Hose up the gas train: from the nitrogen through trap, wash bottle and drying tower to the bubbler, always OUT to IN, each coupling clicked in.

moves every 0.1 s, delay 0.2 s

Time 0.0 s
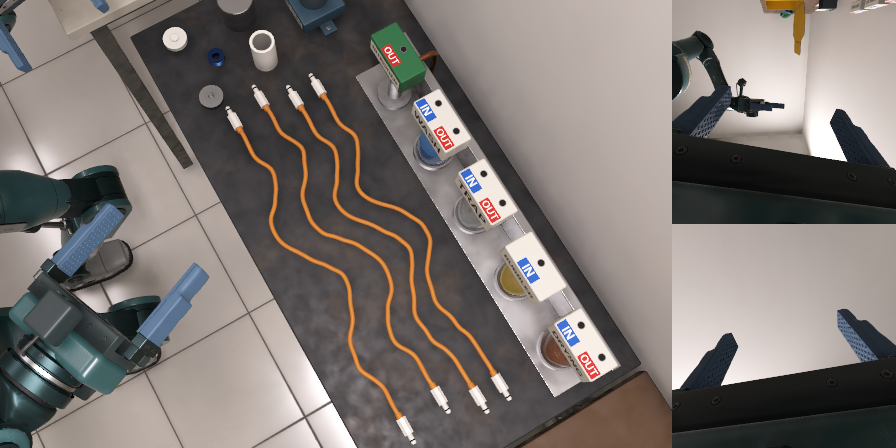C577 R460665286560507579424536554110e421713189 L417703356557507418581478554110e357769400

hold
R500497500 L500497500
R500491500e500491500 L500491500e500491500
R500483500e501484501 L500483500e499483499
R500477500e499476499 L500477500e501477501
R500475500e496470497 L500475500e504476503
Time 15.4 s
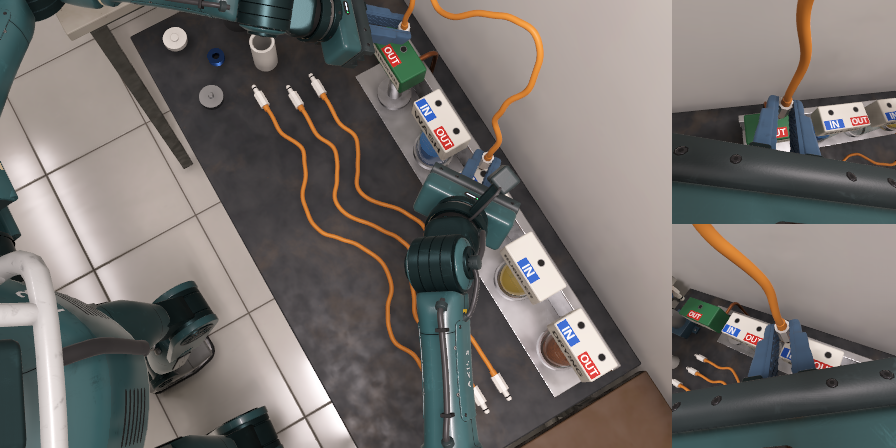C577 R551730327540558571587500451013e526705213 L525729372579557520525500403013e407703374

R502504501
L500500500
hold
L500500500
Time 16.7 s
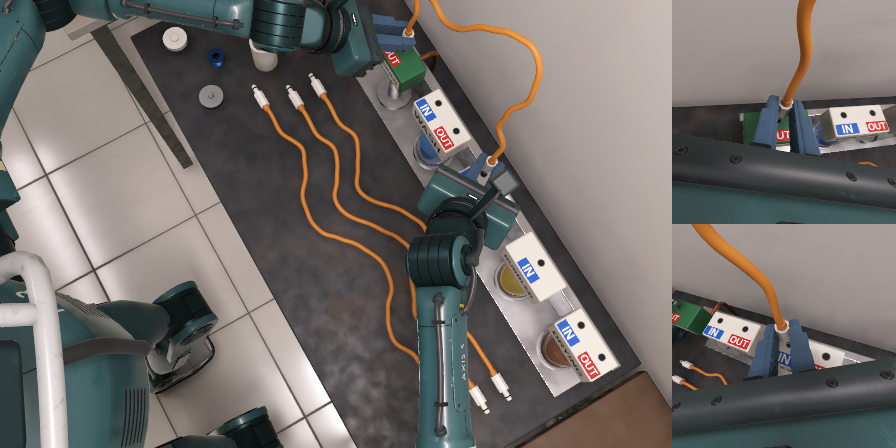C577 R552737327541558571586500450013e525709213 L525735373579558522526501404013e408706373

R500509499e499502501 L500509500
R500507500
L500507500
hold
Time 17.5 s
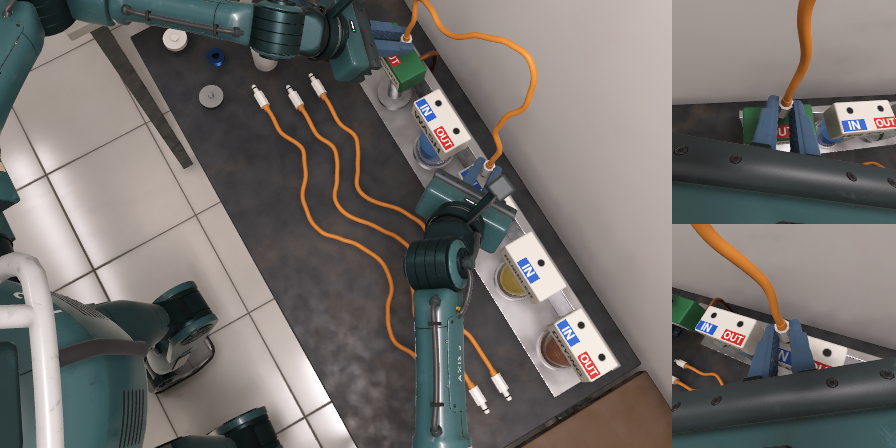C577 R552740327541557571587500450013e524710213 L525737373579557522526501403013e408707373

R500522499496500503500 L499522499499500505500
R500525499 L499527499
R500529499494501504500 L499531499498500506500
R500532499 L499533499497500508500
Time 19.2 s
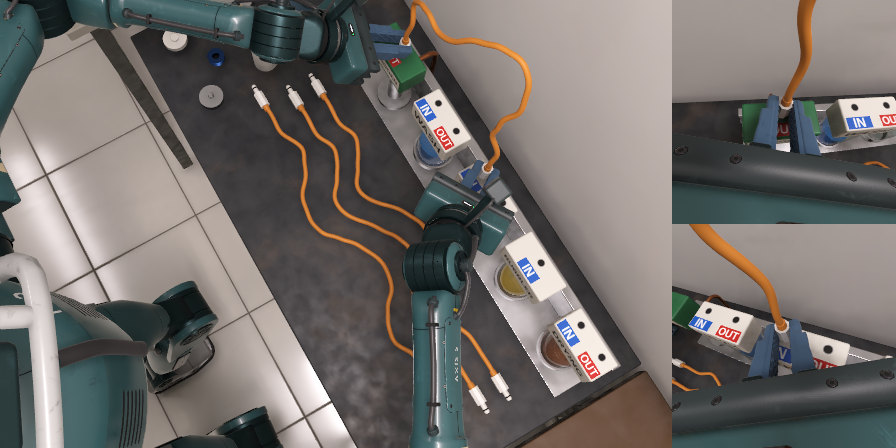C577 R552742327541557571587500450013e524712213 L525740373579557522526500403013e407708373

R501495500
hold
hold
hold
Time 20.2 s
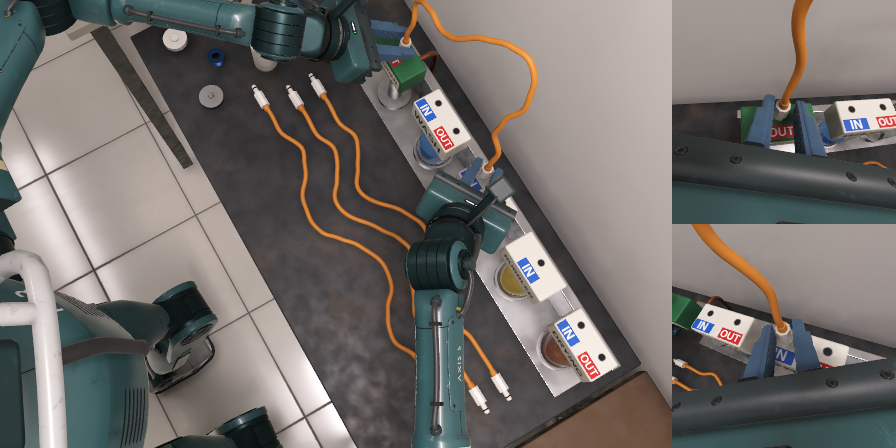C577 R552741327541557571587500450028e524712213 L525739372579557521525501403029e408707373

hold
hold
hold
R500501500 L500501500
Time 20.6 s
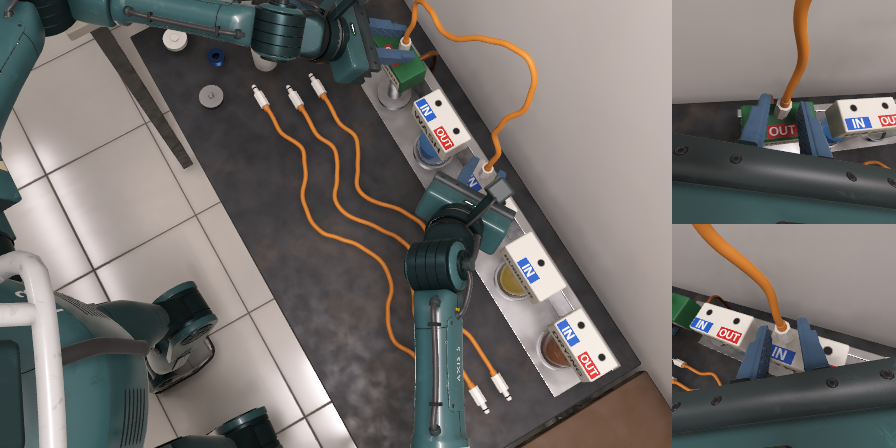C577 R552742327541557571587500450029e524712213 L525740373579557521526501403029e407707373

hold
R500501500 L500501500
hold
R500501500 L500501500
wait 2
R494498491499500500500 L490498497500500501500
R488496480497499500503e505494481 L478496494501501502503
R483495467493497500500 L465495492503504506500
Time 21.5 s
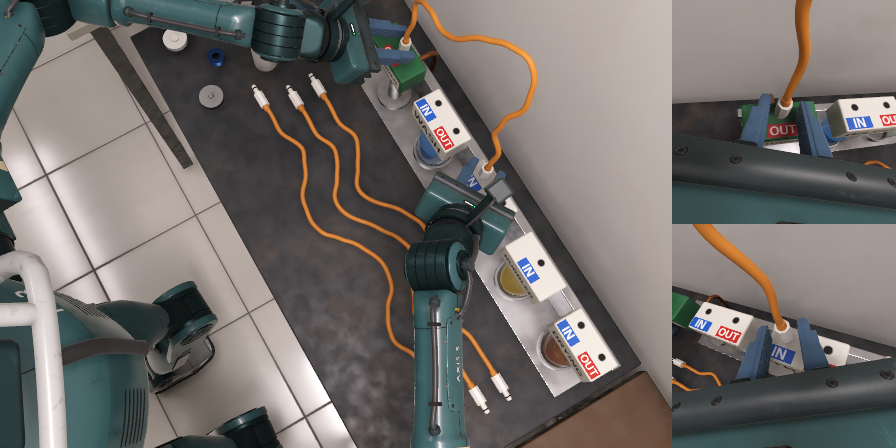C577 R551742325541558571587500450029e524712212 L524740372579558521525501403029e406707373

R481497458488494500500 L458496491504507511500
R483502455483491500500 L460501493506510516500
R488506457479490500500 L465506495508512520500
R492508460478489501500 L471508497508513521500
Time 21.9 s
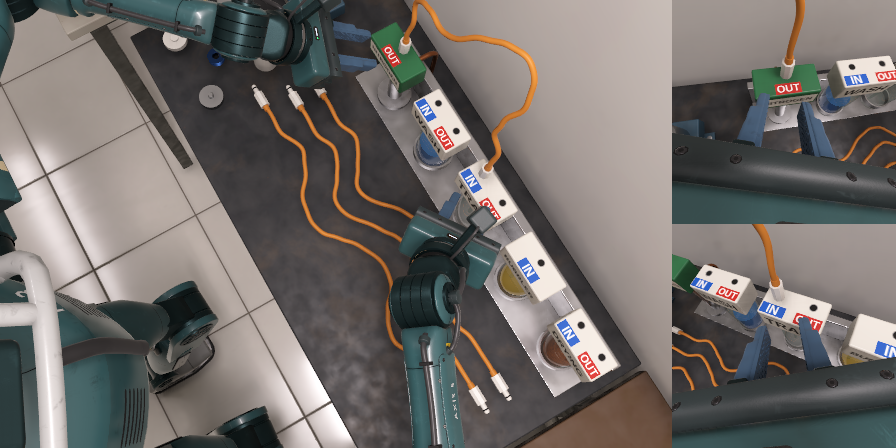C577 R544741309536568564590492458032e527706199 L508739369571568518516510402032e395701375

R494508462477489501500 L474509498508514522500
R495508463477489501500 L475509500508514522500
R495509463477489501500e503481496 L476509500508513521500
R496509464477489500500e502485498 L477509500509513521500
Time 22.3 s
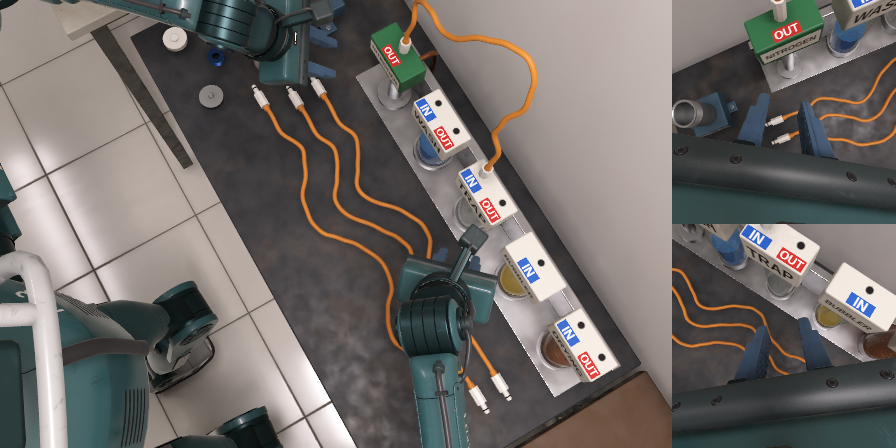C577 R541744292527586543595481477032e528698194 L496743368550585516490524403032e395697376

R498507464477489500500e502487500 L477509500509513521500
R498508465477489501500 L478508501508513521500e513494500
R498508465477489500500 L477509502508513521500e513493500
R497509466478489500500 L478509501509513521500e515496499
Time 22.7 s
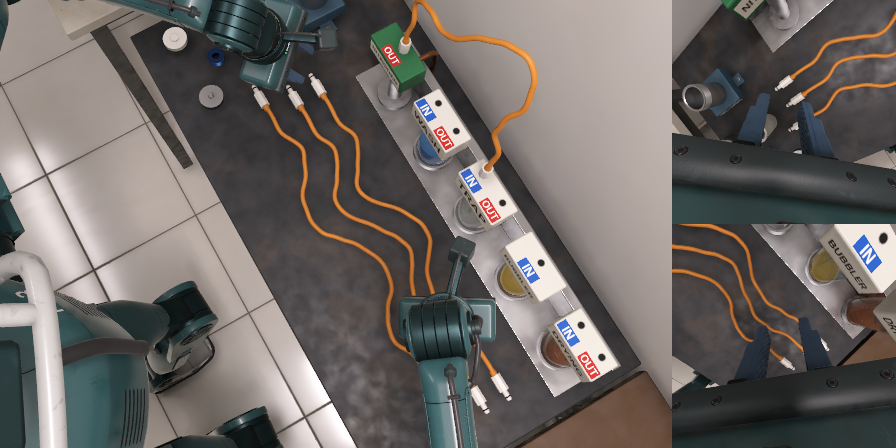C577 R540748277522596516597477500032e529692193 L486747367525595520463528411032e399695376

R498511467478489500500 L478511501509513521500
R499511469478490500500 L481511502509513521500
R499514470477490500500 L481514502509513521500
R499518473477489500500 L483519502509513521500
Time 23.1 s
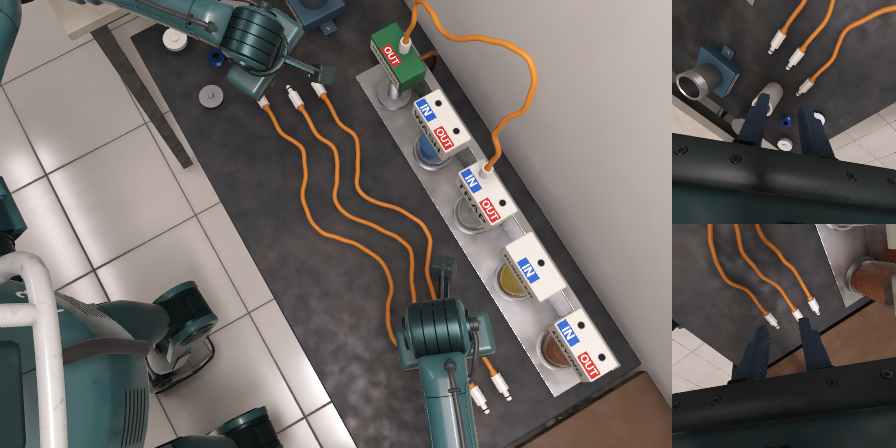C577 R539752262522597487595481523032e530690195 L477751368500595530439524425032e406694376

R499523478478489500500 L486524502509513521500
R500532485479490501500 L490532503508512521500
R501538492480491500500 L494537503508511519500
R501533497484493500500 L497533502506509514500
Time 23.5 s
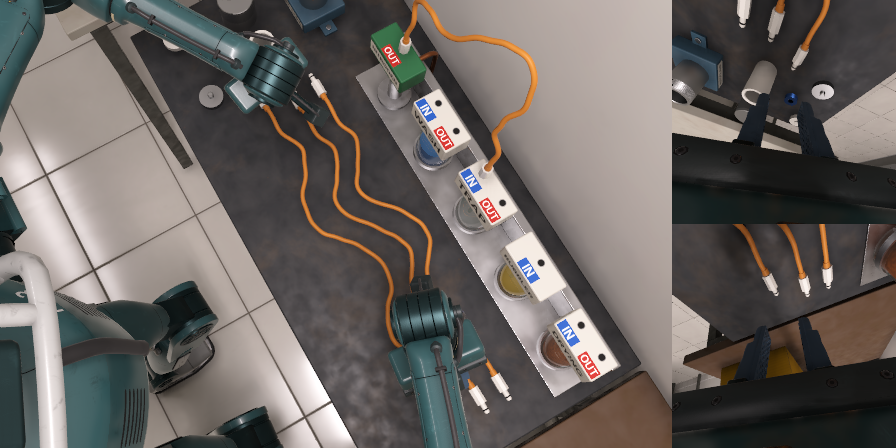C577 R539765252527586457590494544032e529693203 L470764369476586545419508442032e415698373

R500523499490495500500 L499523501504507509500
R500511499495497500500 L499511500502503505500
hold
L500500500500500500500
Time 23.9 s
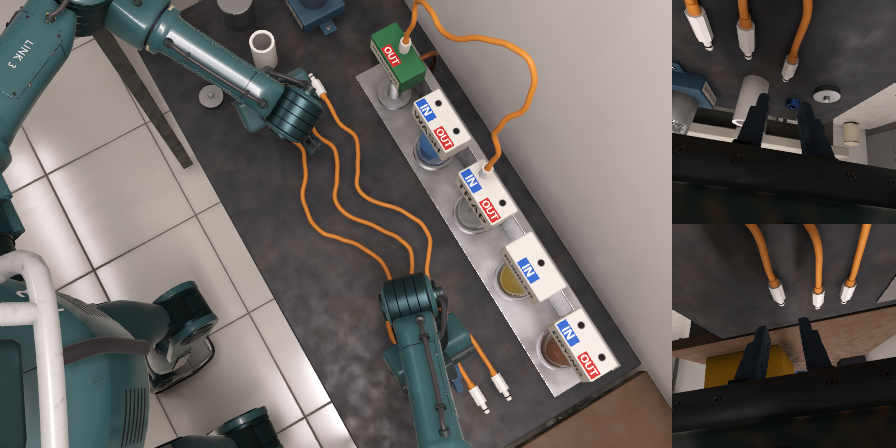C577 R539773252530580448586500550032e528699212 L470773369469580552414500449032e422703370

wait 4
R500499500 L500499500
hold
hold
hold
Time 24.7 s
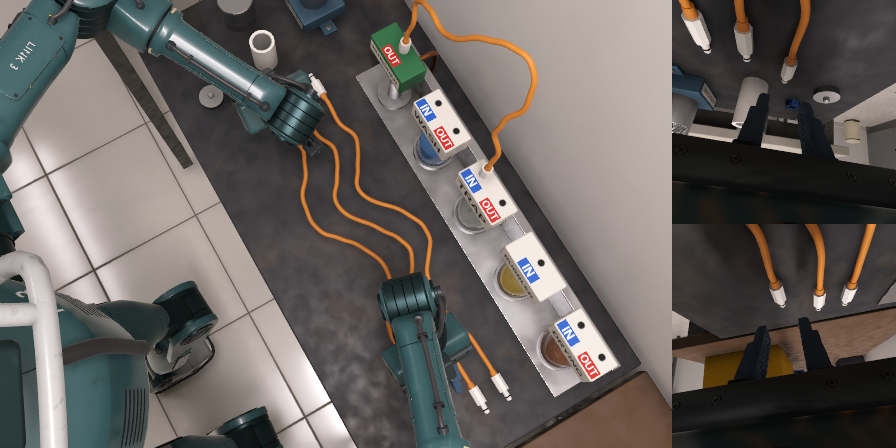C577 R539773252530580448586500550032e528699212 L470772369469580552414500449032e422703370

R500506500 L501505500
R500512500 L501511500
R500517500 L501517500500499500500
R500520500500500499500 L501519499e505506496
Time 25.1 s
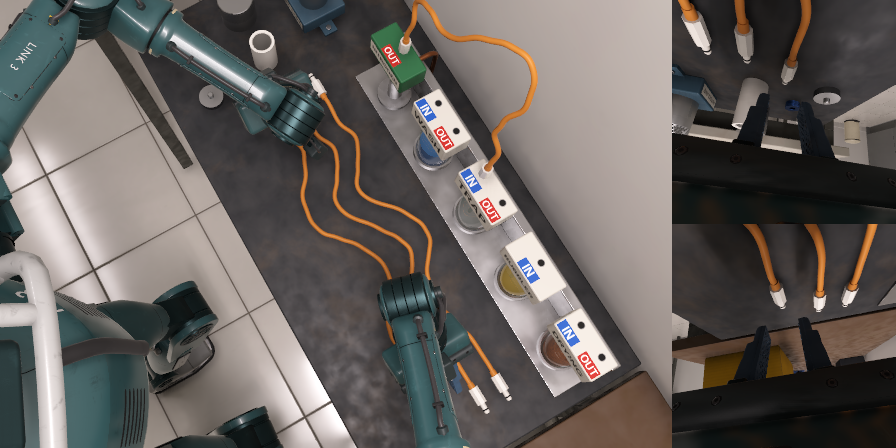C577 R539775252530580448586500550032e527701212 L470775369469580552414500449032e423704369

R500520500 L500518499e505505496
R500516500 L500516500
R500513500 L500514500
R500511500 L500511500
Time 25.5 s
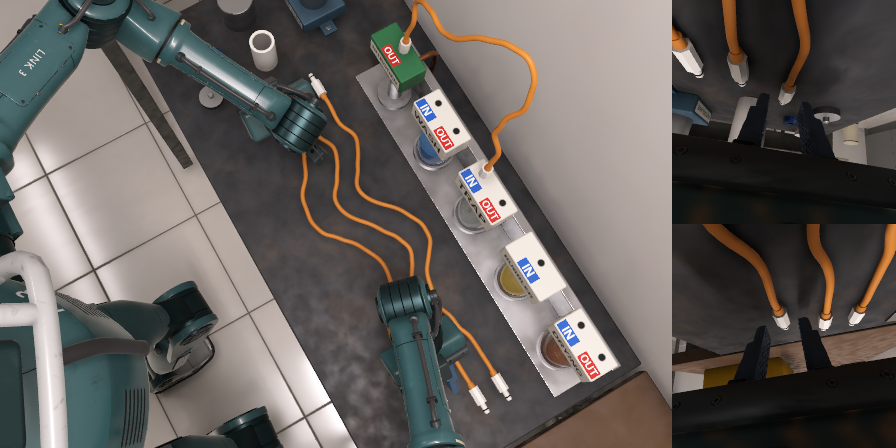C577 R539784252531579448586500550032e526705214 L470783369469580551414500448032e425707368

R500507500 L500506500
hold
hold
R500502500500500501468 L500502500500500500468
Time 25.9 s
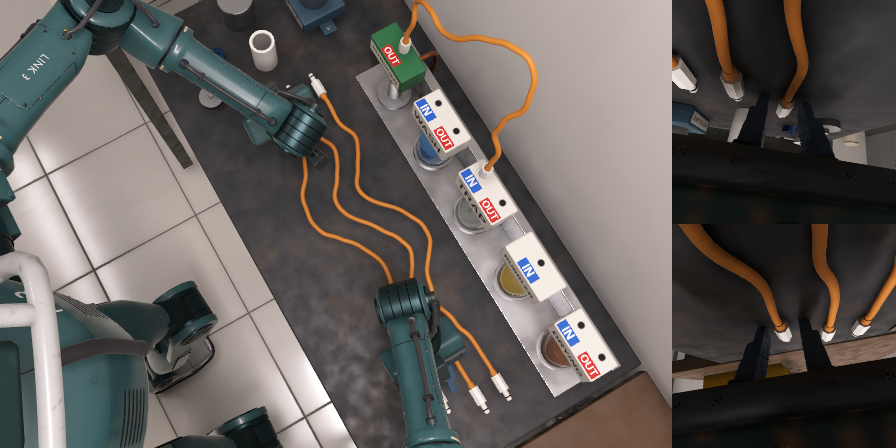C577 R539786252531579447587499550032e525706215 L470785369469580552414500448032e425708367

hold
hold
hold
hold
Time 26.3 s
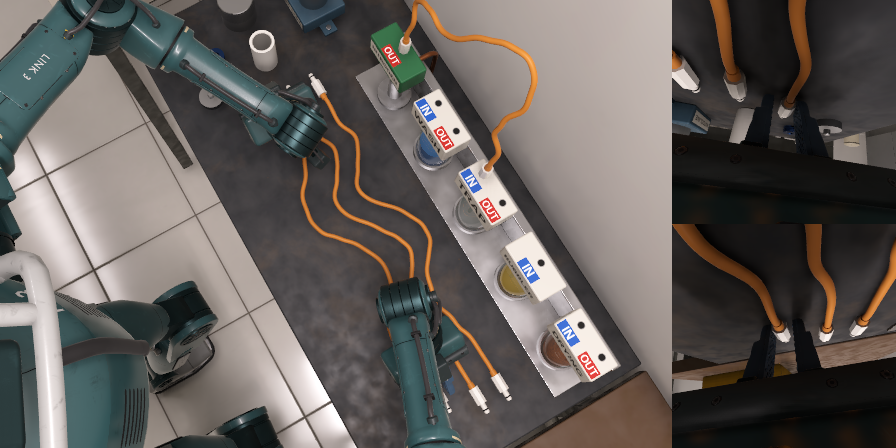C577 R540786252531579448587499550014e525706215 L471785370470580552414501448014e425708367

hold
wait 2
R499494501504501502500 L500494499496499497500
R498485502509502503500e507485483 L501485498492498494500
R499472504515504504500 L504472497489496489500
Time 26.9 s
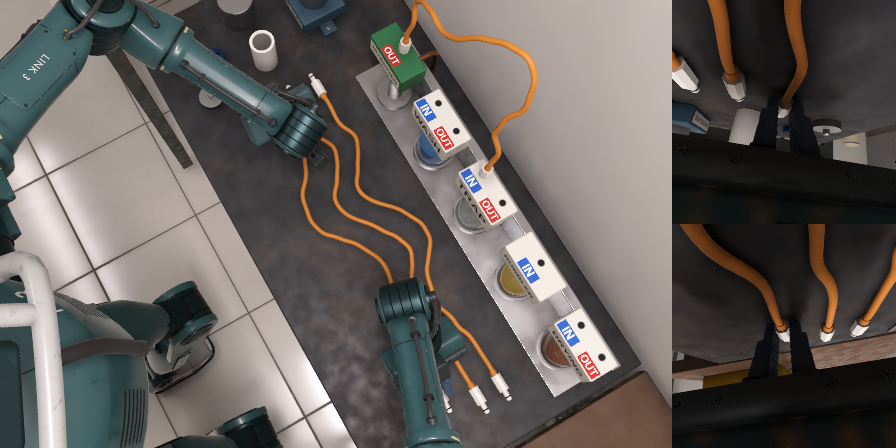C577 R539786252531580448587499550013e526706214 L471785369469580552414501448013e424708367

R499464507520505506500 L506464496485495486500
R500462508522506507500 L507464495483494484500
R499466509523506507500 L508467494482494483500
R499469509524506506500 L508470494482494483500
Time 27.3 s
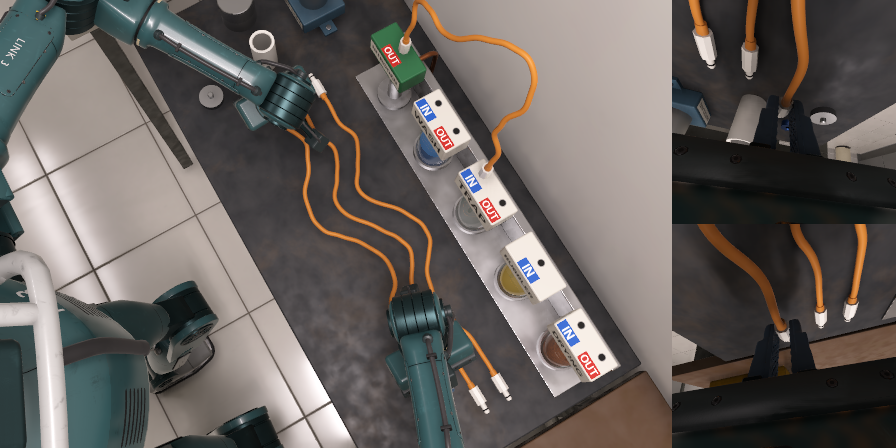C577 R539771255520594471590494543013e529697199 L473770368485594531419507442013e412701374

R499471509524506506500 L509472494482494483500
R499472510524506507500 L509474494482494483500
R500473510523506507500 L509475494482494483500
R500473510523506507500 L509475494482494483500e473492501
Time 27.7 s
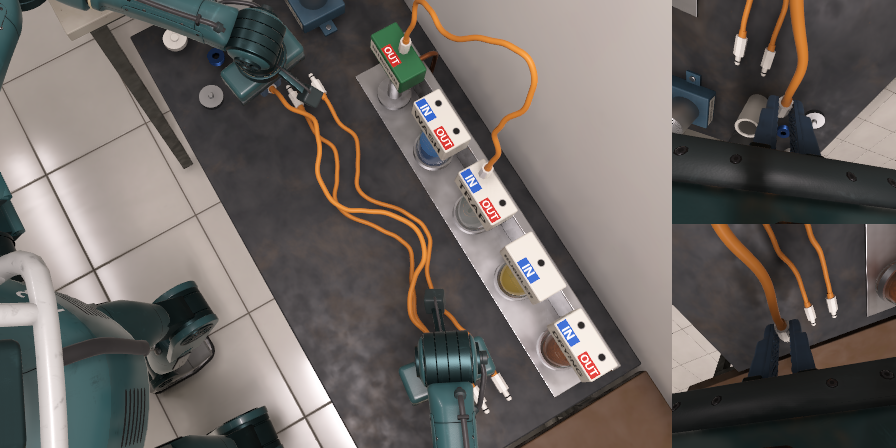C577 R538760258511599501594489533013e527694182 L476759365506599508426510434013e398696376

R500473510524506507500 L510474494482494483500e475492500
R501473512524507507500 L512473494482493483500e477495499
R502473515523508506500 L515473493483492483500e480495499
R503473520523509506500 L520473493484490483500e485496499
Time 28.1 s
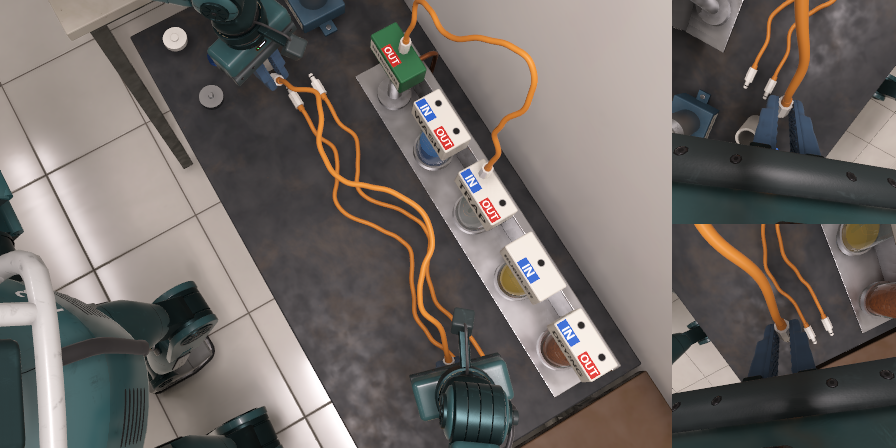C577 R539746263502592539598490519013e522693169 L481746362535592482436509424013e387693376

R506474524522511505500 L525474492486488483500e492499499
R510475531520514504500 L533475491488485484500e501502500
R512478538517516503500e506502513 L541477490490482486500e512505501
R515482546513518501500 L549481488493480489500
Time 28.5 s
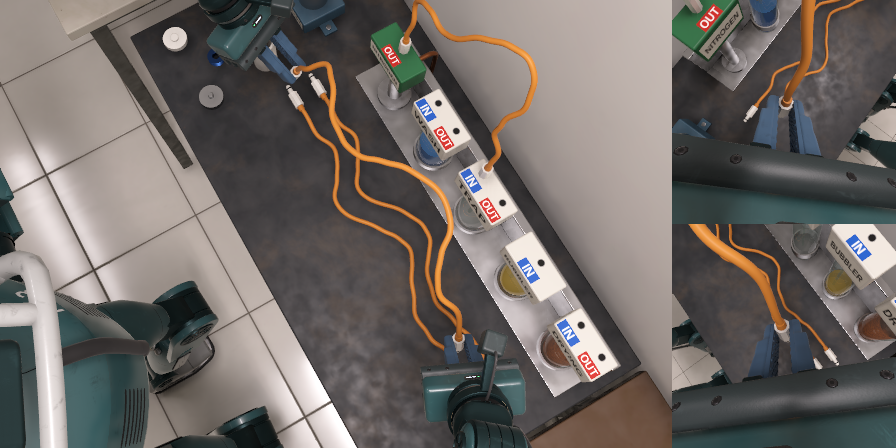C577 R540736271503578563600494503013e521694165 L489735360557577472449506414013e383693376

R517486551509520500500 L553485487495478492500
R518490553506521500500 L555488487498477494500
R519492551505521499500 L555490488499477495500
R517494545504518499500 L549492490500480496500
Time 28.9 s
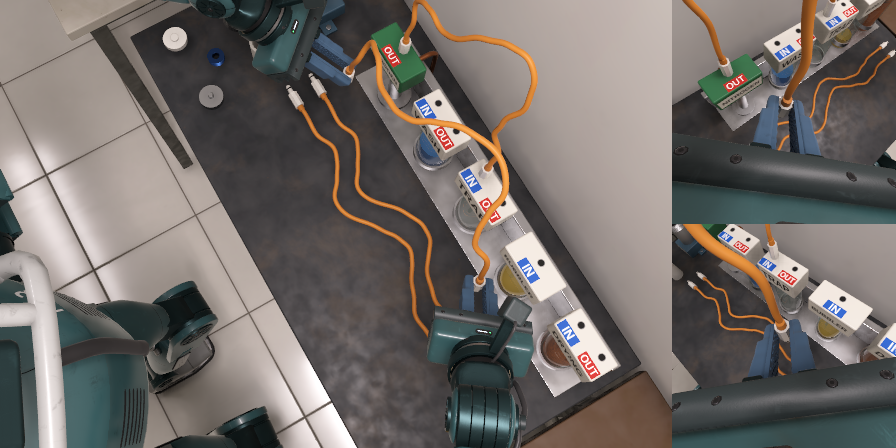C577 R547729292520566573597498475013e526696180 L510727355574565485478502402013e398696376

R515497537503515499500 L540494493500483497500
R513501529502513499500 L532498496500485497500
R512505523501511499500 L526503498500488498500
R511511515500508500500 L518510501500491499500
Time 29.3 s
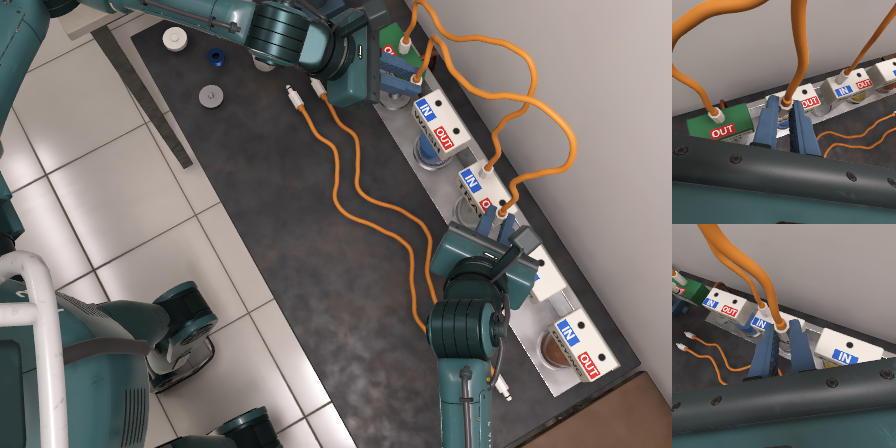C577 R553726310538561569588500452013e528699199 L530724351579561505506500400013e417700372

R509514508500505500500 L511514504501494500500
R506510502 L505510504
R502504500 L502503502500499500500e501498500
hold
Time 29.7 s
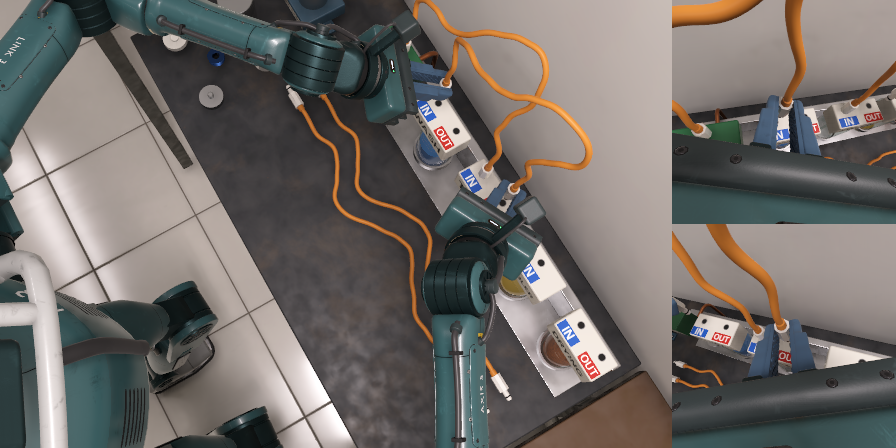C577 R558731316545561565582501443013e528702205 L537729352579560514518500402013e423703369

hold
hold
hold
hold
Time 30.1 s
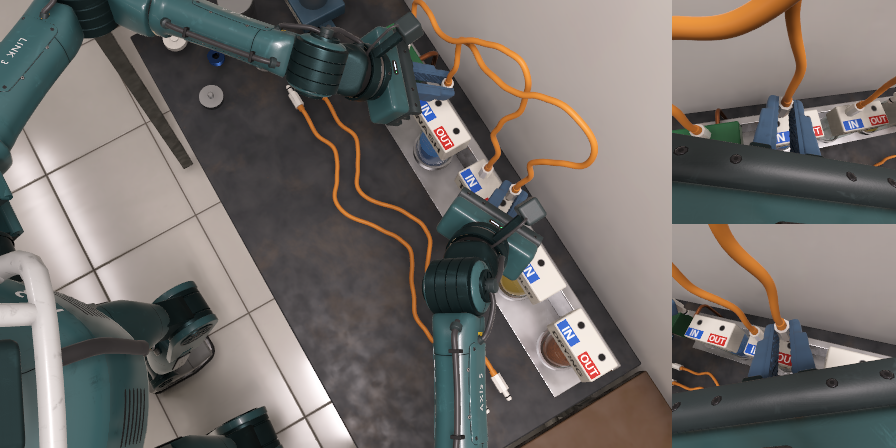C577 R558731316545561565582500443013e528702205 L537729352579560514518500402013e424702369

hold
hold
hold
hold
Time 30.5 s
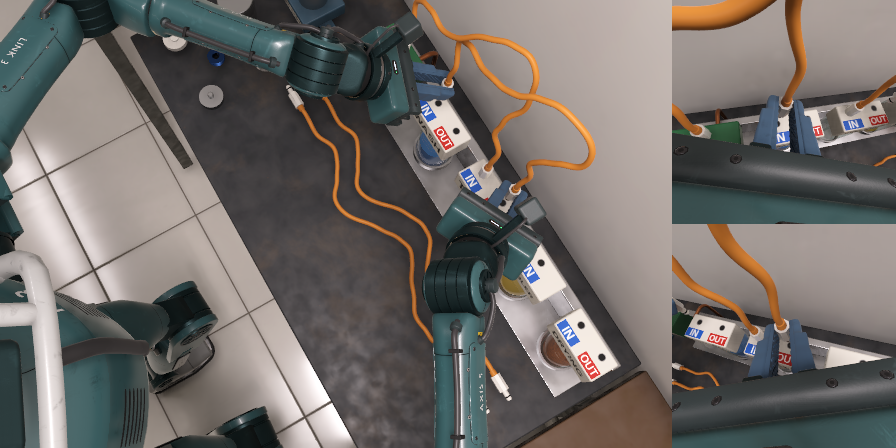C577 R558731316545561565582500443013e528702205 L537729352579560514518500402013e424702370

hold
R500505500 L499505499
R500510500 L498510498
R500513501e499504500 L498513498
R500513501e500501502 L499514499
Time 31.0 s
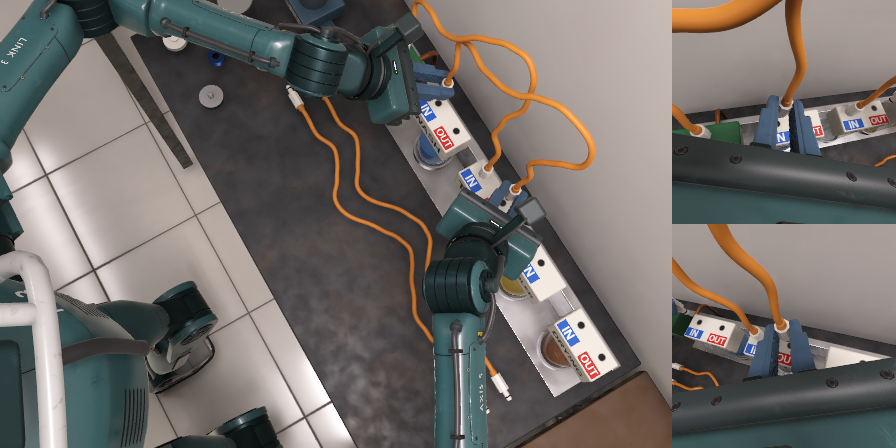C577 R558733316545561565582500443013e527703205 L537730352579560514518500402013e423703369

R499513500499500500500e499504502 L499513500
R499512500e498506500 L499512500500501501500
R500511500e498506500 L500511500
R500509500e499503501 L500509499
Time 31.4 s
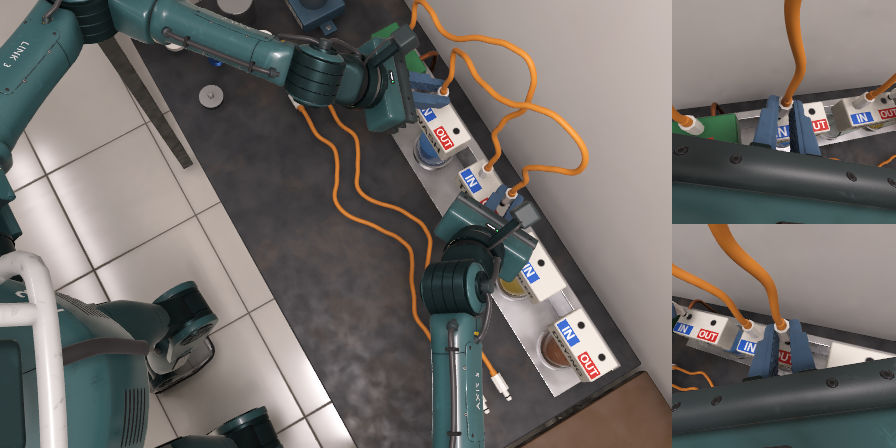C577 R558739316545561565582500443013e527705206 L536736351578560514518500402013e423705369

L499507499
hold
hold
hold
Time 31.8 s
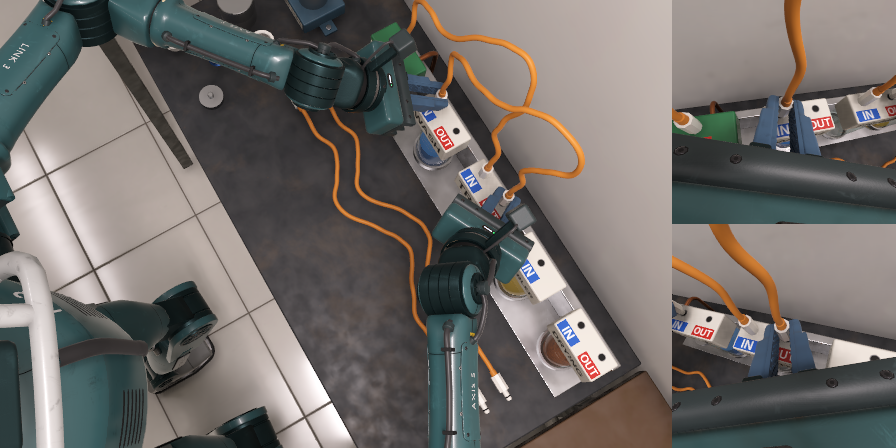C577 R558740316546560565582500443013e527706206 L537737352579559514518501402013e422706369

R500511499498500502500 L500511499499500503500
R500517499497500502500 L499516499499500504500
R500521499496501503500 L499521499499500504500
R500523499 L499524499499500505500
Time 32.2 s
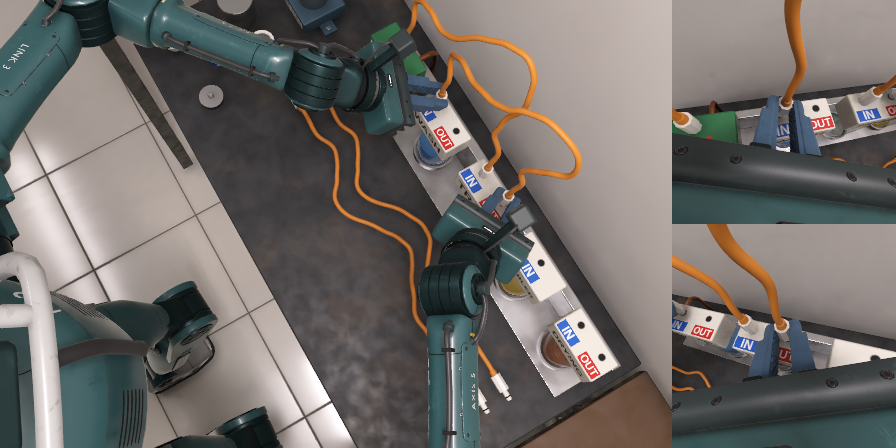C577 R558741316546560565582500443013e526706206 L537738352579560515518501402013e423706369

R500525499496500503500 L498526498498500506500
R500529499495500504500 L498530498498500507500
R500532499494500505500 L498532498
R500533498 L498534498
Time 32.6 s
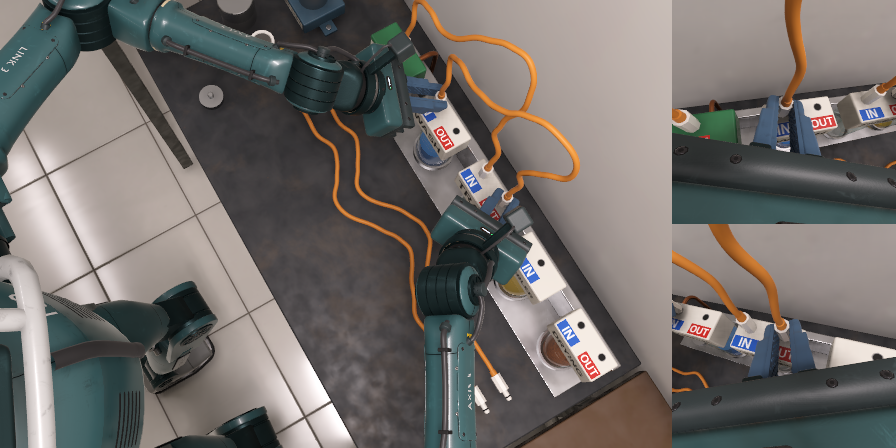C577 R558742316546560565582499443013e526707206 L537739352579559515518501402013e423707368

R500533498 L498534498498501509500
R500531499
hold
hold
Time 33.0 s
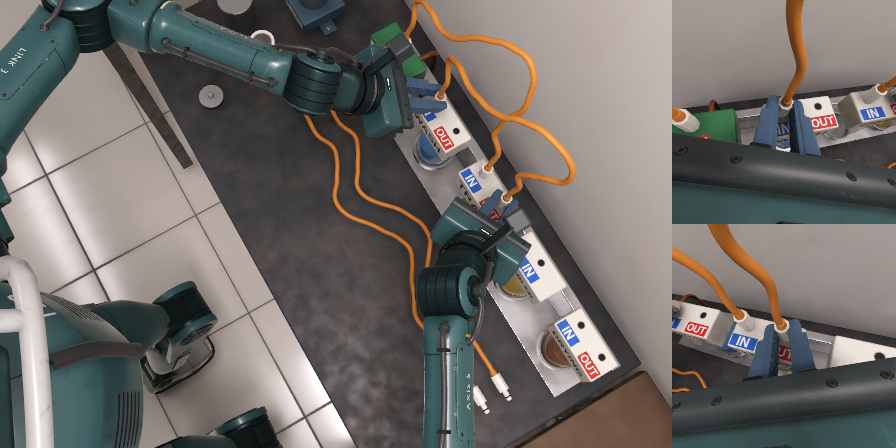C577 R558743316546560566582499443013e526708206 L537739352580559515518501402013e423708368

hold
hold
L498535498497500509500
L498536498
L498537498
L498538498498500510500
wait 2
L498540498
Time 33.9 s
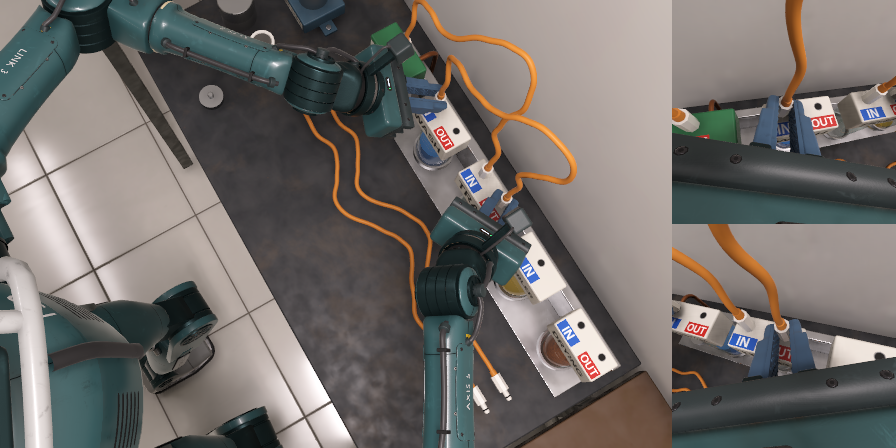C577 R558743316546560566582499443013e526708206 L537739352580559516518501402013e423708368

L498541498
L498542498497501511500
L498542498
hold
hold
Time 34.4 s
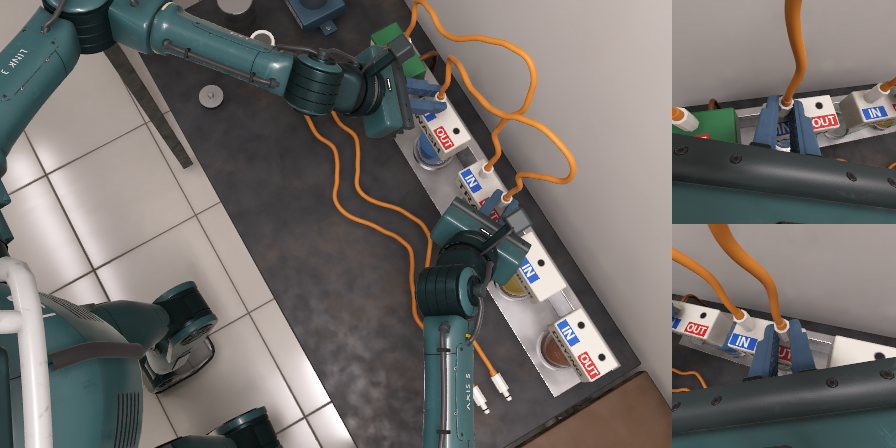C577 R558743316546560566582499443013e526708206 L537740352579560515518501402013e423708368

hold
R500522499495500504500 L498529498498500508500
R500515499496500504500 L499520498499500505500
R500508500497500503500 L500511498499500503500
R500502500499500501500 L500503498499500502500
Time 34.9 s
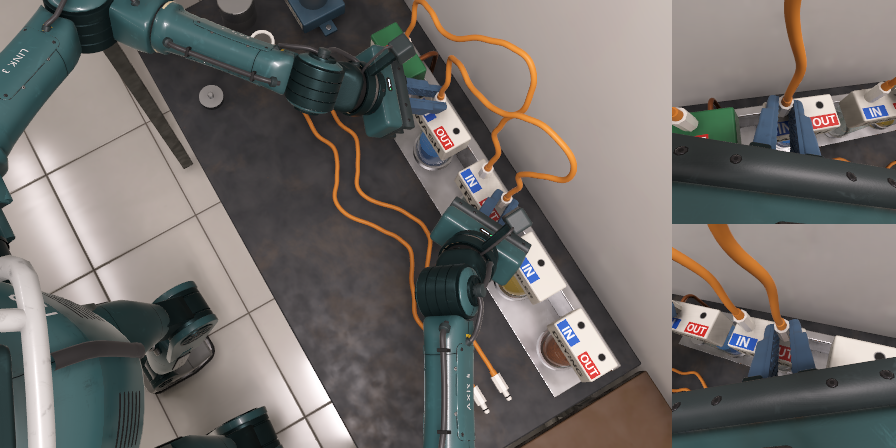C577 R558743316546560566582500443013e526708206 L537740352579559515518501402013e423708368

R501498500 L500499498499500501500e501495501
R501496500 L501496498500501500500e502494501
R501496500500500500500 L501496498500501499500
hold
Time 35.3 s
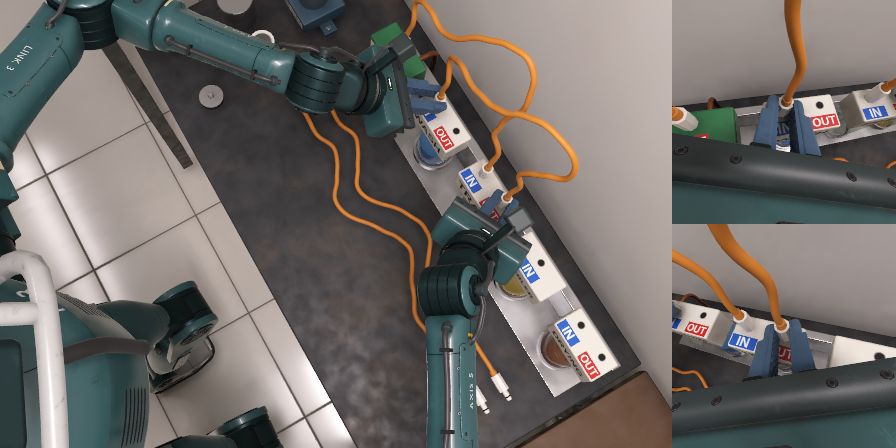C577 R558743316545561565582500443013e526708206 L537740352578560515518500402013e422707368

hold
hold
R500498500501500499516 L500498498500500499516
R500499500 L500499498
R500501500 L500501499
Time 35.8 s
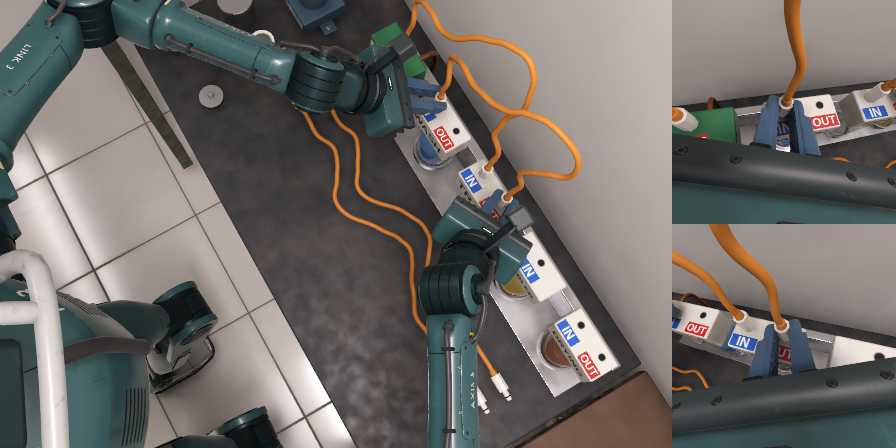C577 R558742316545561565582500443016e526707206 L537740352579560514518500402017e422707368

hold
R500503500
hold
hold
